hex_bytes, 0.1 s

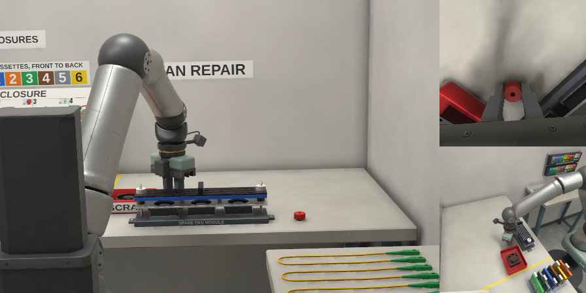R -122 485 1715, 0 100 0, 72 0 -69, 24. Camera 501, 0 20 98, 100 2 0

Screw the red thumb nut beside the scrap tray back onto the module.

80080178C800800800E05
